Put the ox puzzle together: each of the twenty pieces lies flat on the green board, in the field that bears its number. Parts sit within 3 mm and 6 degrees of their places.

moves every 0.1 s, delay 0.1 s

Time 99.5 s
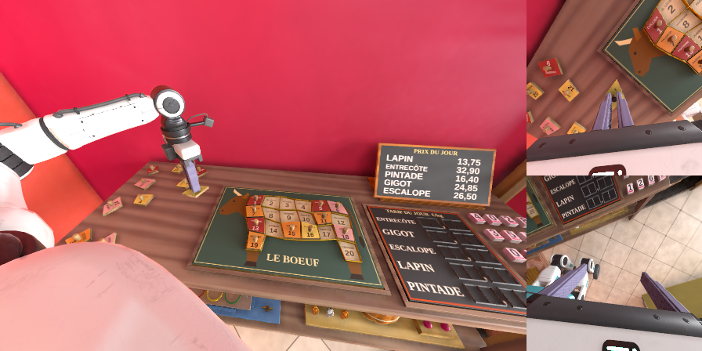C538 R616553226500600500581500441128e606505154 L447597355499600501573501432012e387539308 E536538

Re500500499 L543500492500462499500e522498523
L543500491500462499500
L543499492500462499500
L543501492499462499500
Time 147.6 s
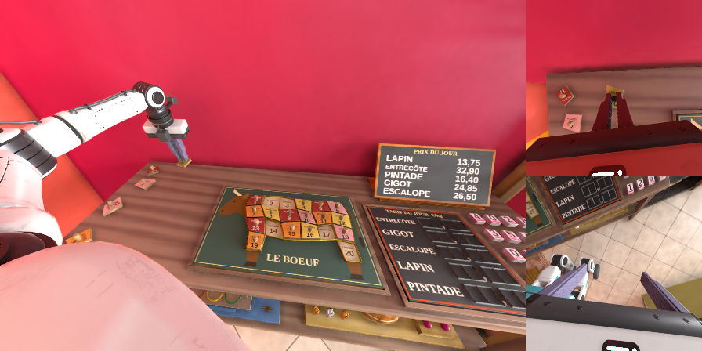C538 R616553226500600500581500441128e606505154 L421597399500596527600501499011e392541313 E536538

L547500469
L548501469499498499500
L548501470e506500508
Re500499499 L548501470499499500500e510499510
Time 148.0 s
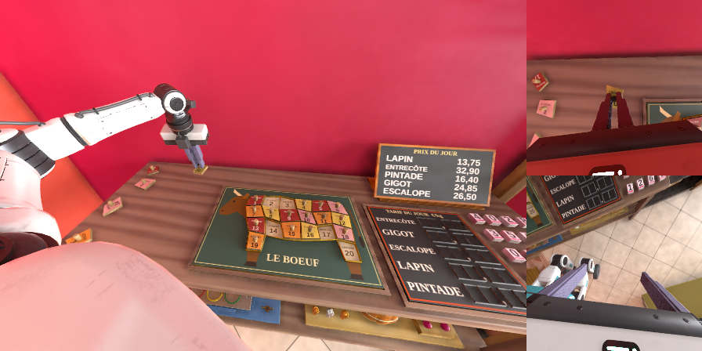C538 R616553226500600500581500441128e606506154 L442597386499596526600500502011e392541312 E536538

L548501470500498500500
L547501470
L546500470499498499500
L547500470499498499500
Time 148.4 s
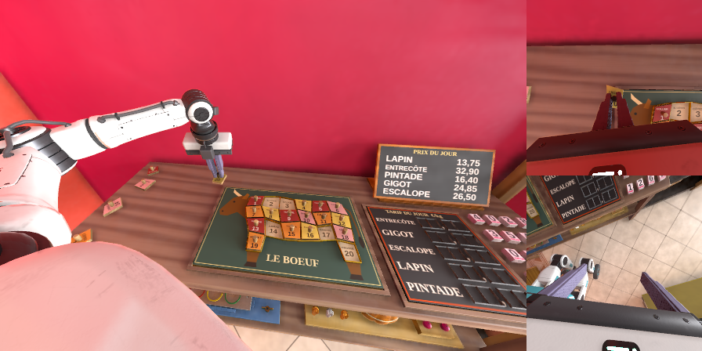C538 R616554226500600500581500441128e606506154 L460598374498596527600501503011e397542318 E536538

L547500470e528504520
L547500471500498500500e533502521
L547500471e538501521
L547500470499498500500
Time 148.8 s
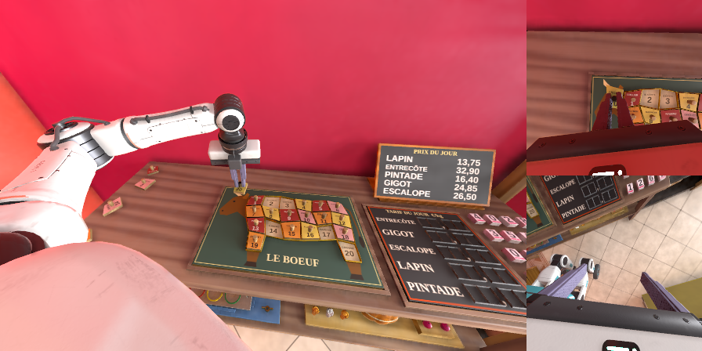C538 R616553226500600500581500441128e606505154 L483597360498596527600500507011e409543326 E536538

L547500470
L547500470500498499500
L547500470500498499500
L547500470e551494508
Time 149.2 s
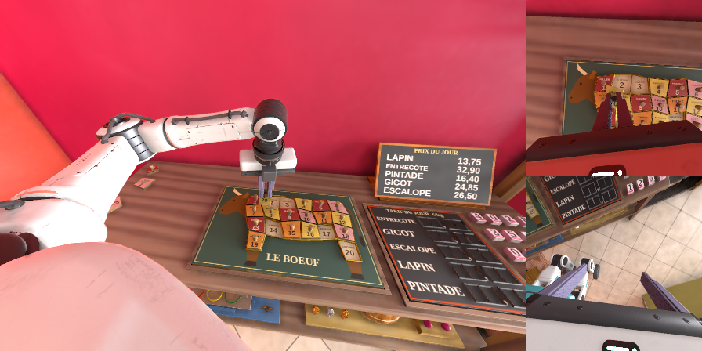C538 R616552226500600500581500441128e606505154 L501596348497596526600500509011e429544334 E536538

Re501497499 L547500470499499500500e550483505
L547500470500498499500e551482502
L546501470500498499500e550488497
L547500470500498499500e551487493
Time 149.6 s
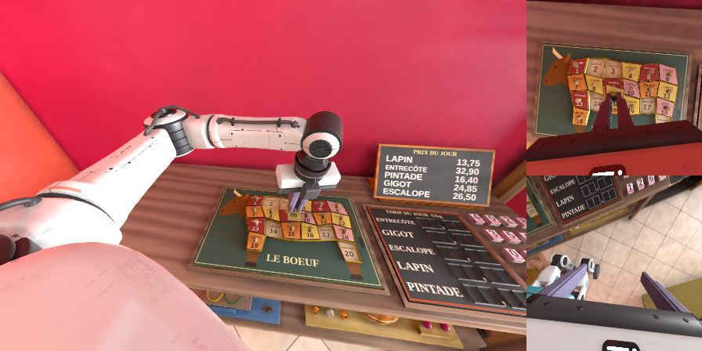C538 R616553226500600500581500441128e606505154 L524598334496596526599501512011e452540337 E536538

L547501470e553488488
L547505471500499500500e550495485
L545508472500498499500
L539510475
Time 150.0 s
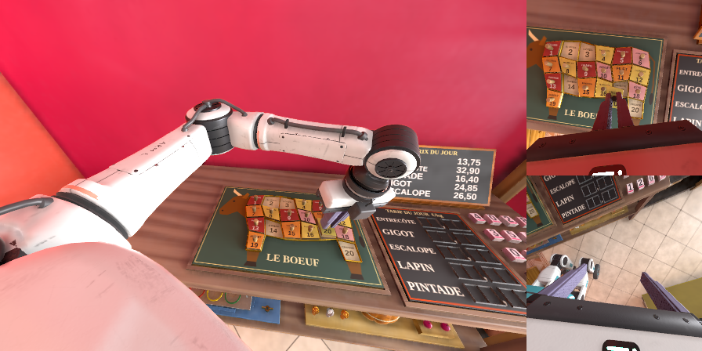C538 R616553226500600500581500441128e606505154 L544599321495596526599501515011e475536332 E536538

L531512480500499499500
L521510487
L512506493
L505503497
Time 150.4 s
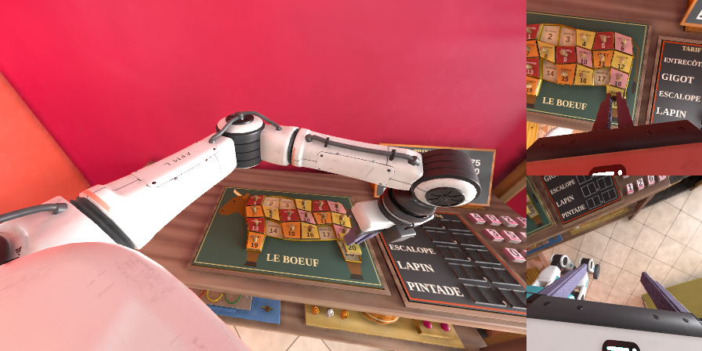C538 R616553226500600500581500441128e606505154 L556603313495596526599500517011e490539325 E536538

hold
hold
L500500500
L500501500
L500506500
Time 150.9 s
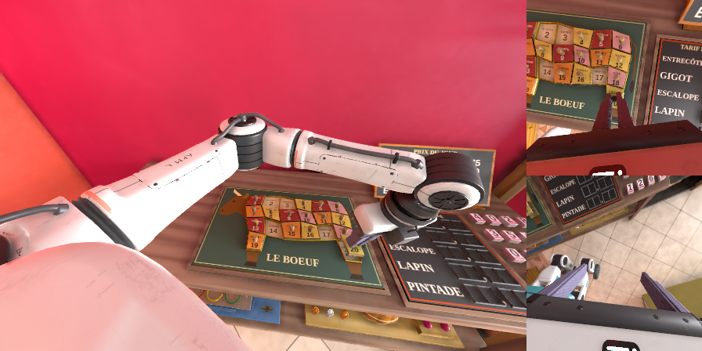C538 R616553226500600500581500441128e606505154 L557604313496596526599500517011e491539324 E536538

L500511500
L501512500
L501510500500501500500
L500508500
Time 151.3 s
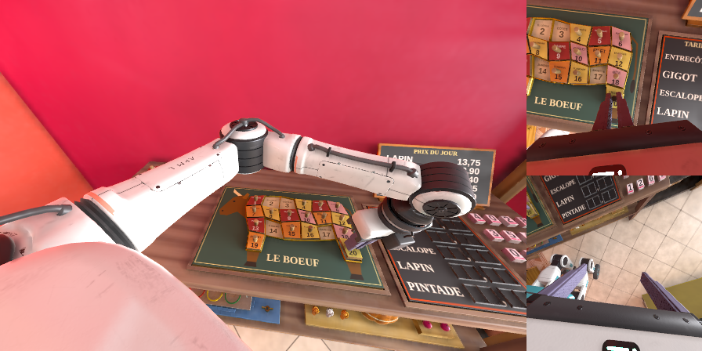C538 R616553226500600500581500441128e606505154 L557608313496596526599500517011e491541324 E536538

L500506500
L500503500
L500501500500500500517
hold
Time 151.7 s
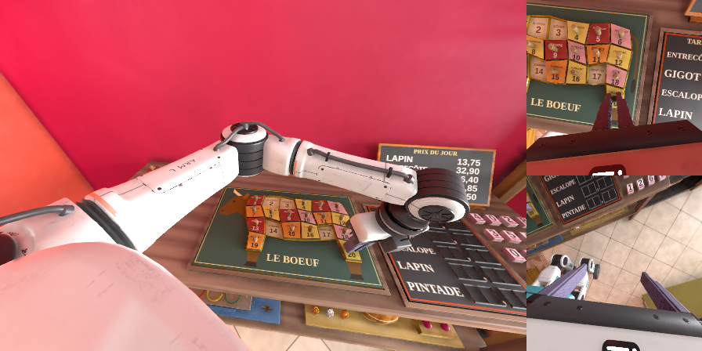C538 R616553226500600500581500441128e606505154 L557610313496596526599500516011e491543324 E536538

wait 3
L500500500
hold
hold
L499496500
L498491500
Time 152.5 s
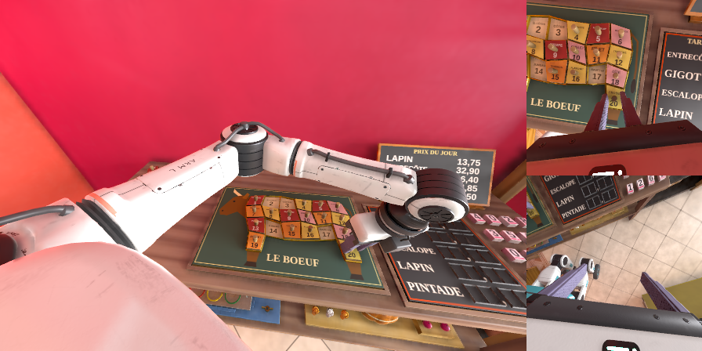C538 R616553226500600500581500441128e606505154 L557610313496596526599500516028e491543324 E536538

L491487502499500500500
L482485505e483490511
L470486508498499499500e470490516
L460489509497499499500
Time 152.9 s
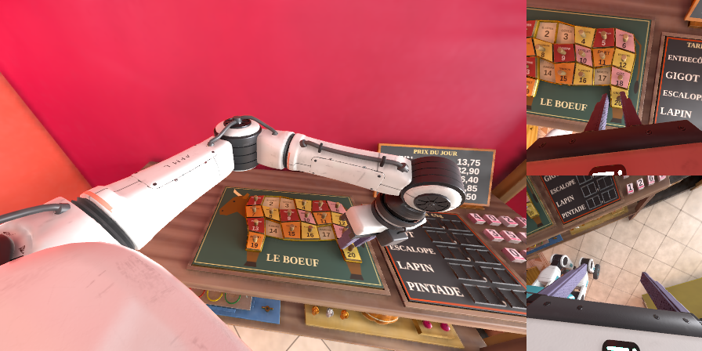C538 R616553226500600500581500441128e606505154 L553605314496597525599500516028e487540326 E536538

L452495511496499500500
L448498512496499500500
L446501511496500500500
L446501509496500501500
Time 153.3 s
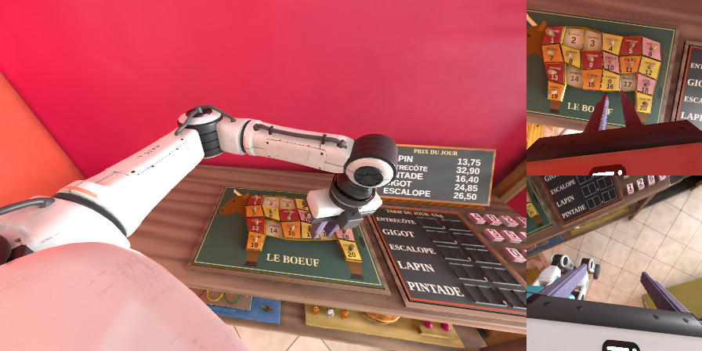C538 R616553226500600500581500441128e606505154 L534602318497598521599499517028e467539334 E536538

L445501509496499501500e442500504
L445500509496499500500e439499499
L445500508496499500500e438500493
L446500507497499500500e439500488
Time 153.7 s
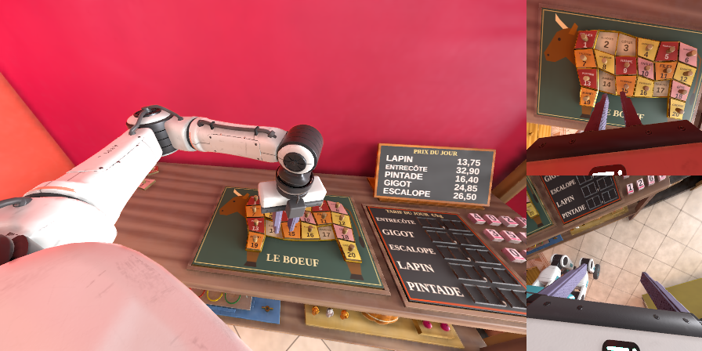C538 R616553226500600500581500441128e606505154 L513602322498599516598499517028e440540336 E536538

L446500506496499500500
L446500506496500501500
L446501506496500501500
L446501505497499500500
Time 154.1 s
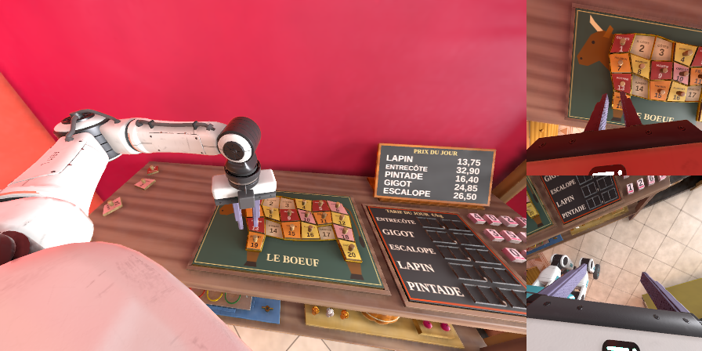C538 R616553226500600500581500441128e606505154 L486602325499600510598499518028e413540328 E536538

L445500504496499500500
L445500503496499500500
L446500502496499500500
L446500501497500500500
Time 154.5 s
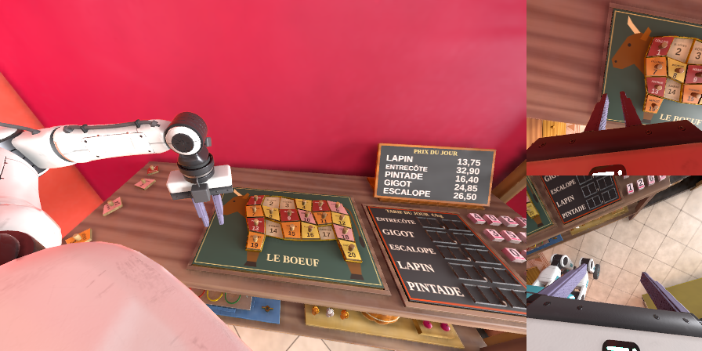C538 R616553226500600500581500441128e606505154 L463602327500600504598499519028e389540309 E536538

L445500501497500500500
L445500501497499500500e477500451
L446500500496499500500e483503455
L446501499496500500500
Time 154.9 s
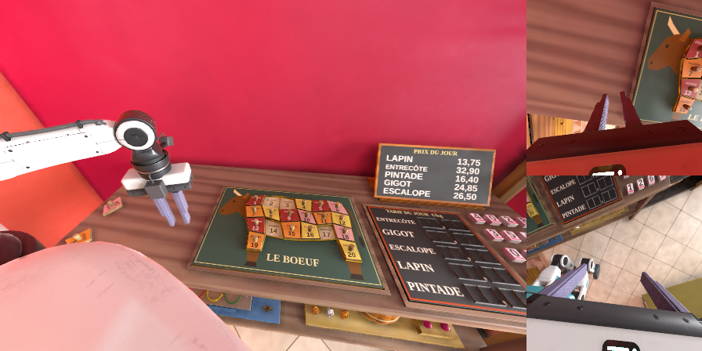C538 R616553226500600500581500441128e606505154 L439602327501600499598499520028e375538286 E536538

L445501497496500501500
L445500497497499501500
L446500497497499500500e496501470
L446500496496500500500
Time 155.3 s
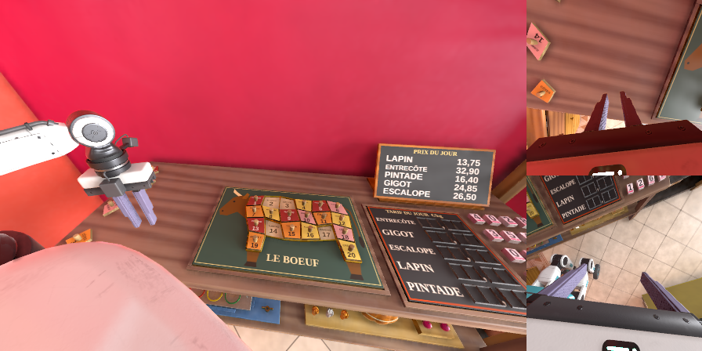C538 R616553226500600500581500441128e606505154 L415603326502600493598499521028e371538269 E536538

L445502495496500500500
L445503495497500500500
L446506494497500500500e500500488
L448508494497500501500e500501493
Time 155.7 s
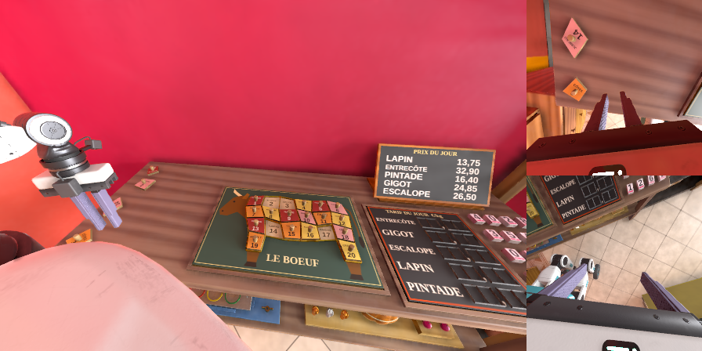C538 R616553226500600500581500441128e606505154 L391603324504599488598499521028e370538259 E536538

L455508494497499501500e500501497
L463508495
L475507497499500501500
L486504498
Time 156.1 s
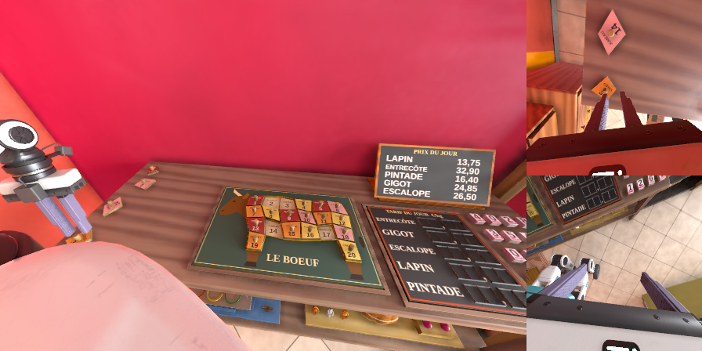C538 R616553226500600500581500441128e606505154 L371607321504599484597499522028e370538257 E536538

L494502499499500500500
hold
hold
L501500501
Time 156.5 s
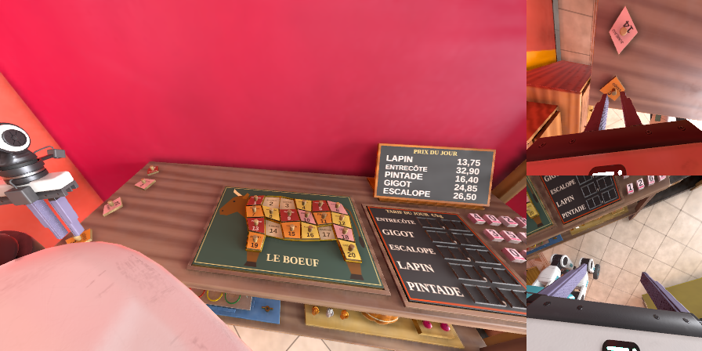C538 R616553226500600500581500441128e606505154 L367608320505598483597499522028e370538257 E536538

hold
L500504502500500501500
L500509503
L500511502
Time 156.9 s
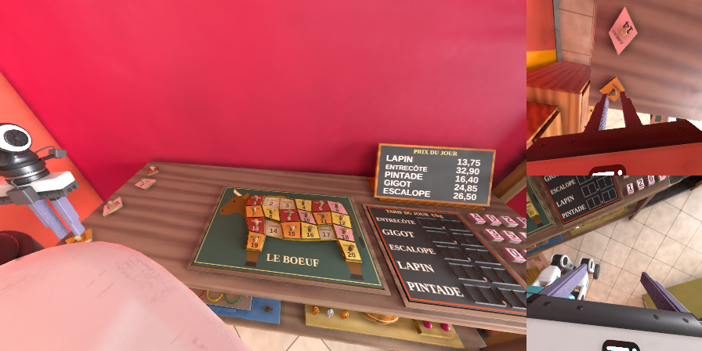C538 R616553226500600500581500441128e606505154 L368608321504598483597500522028e370538258 E536538

L500511501
L500508501
L500504500
hold
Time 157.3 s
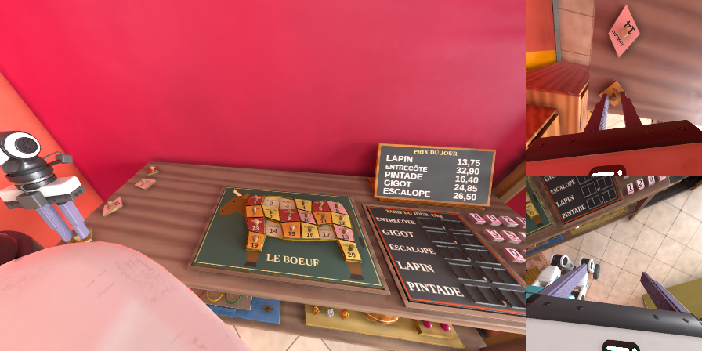C538 R616553226500600500581500441128e606505154 L368613321504598482597500522028e370539259 E536538

hold
L500500500500500500472
hold
hold
hold
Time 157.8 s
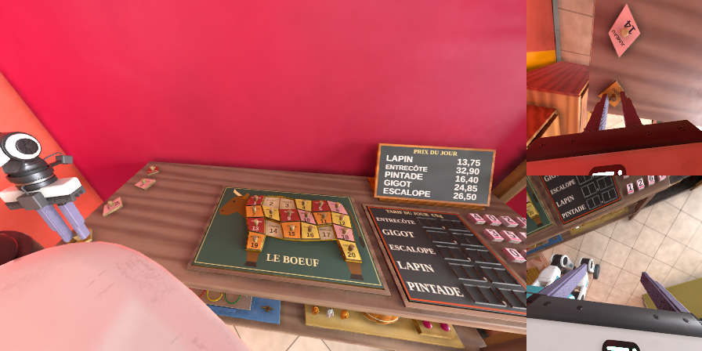C538 R616553226500600500581500441128e606505154 L368613321504598482597500522027e370539259 E536538

hold
hold
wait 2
L500494500
L501487500
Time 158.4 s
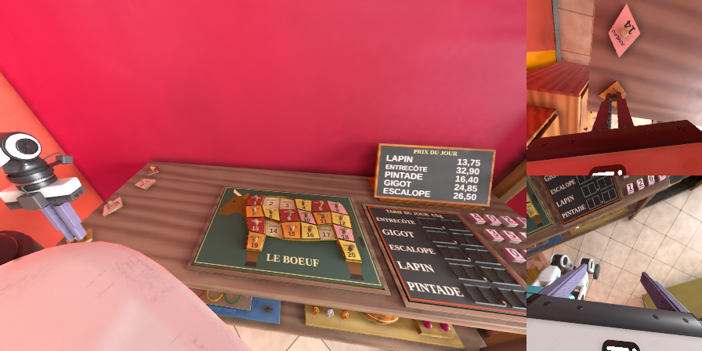C538 R616553226500600500581500441128e606505154 L368613321504598482597500522011e370539259 E536538

L506479501
L513474503500499500500
L524473505500497500500e501485504
L535476507500496500500
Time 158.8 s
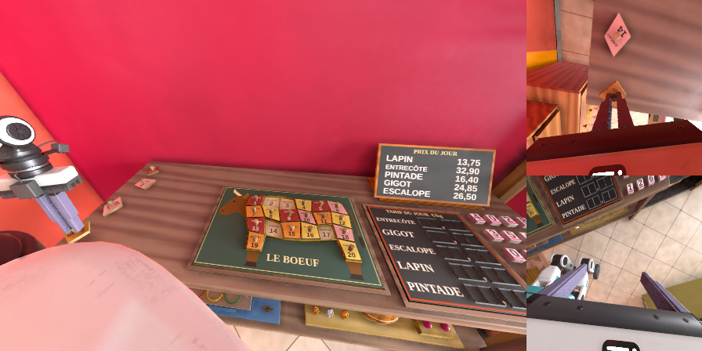C538 R616553226500600500581500441128e606505154 L370605322504598483597501523011e370537258 E536538

L545484509500495500500
L552492511500494499500
L555498511499493499500
L555500512500493499500
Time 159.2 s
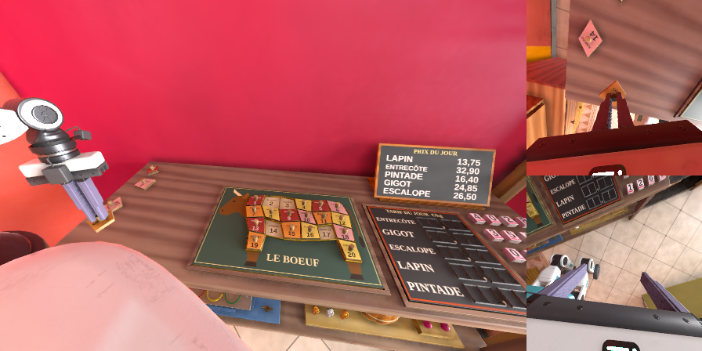C538 R616553226500600500581500441128e606505154 L392597326504598483595501531011e371533263 E536538

L555500512500493499500
L555500512500493499500
L555501512500493499500e508507535
L555501512500494499500e511509538
